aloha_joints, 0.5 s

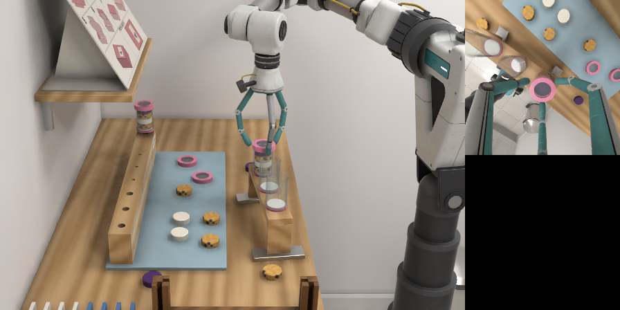R joints 112 62 -111 123 -83 83 -35, 379 -216 187, 0 0 -100, 6 -100 0, 63, tips 0 -38 199, 33 19 199, -33 19 200. Torso joints 413. Base. Camera 685 1235 868, -14 -89 -43, -99 15 1
[1.962, 1.088, -1.940, 2.142, -1.446, 1.453, -0.619, 0.36, 0.000, -0.038, 0.199, 0.033, 0.019, 0.199, -0.033, 0.019, 0.200, 0.413, 0.000, 0.000, 0.000]

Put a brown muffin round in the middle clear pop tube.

[2.020, 1.009, -1.910, 2.038, -1.355, 1.503, -0.652, 0.30, 0.000, -0.032, 0.198, 0.026, 0.015, 0.198, -0.025, 0.014, 0.198, 0.414, 0.000, 0.000, 0.000]
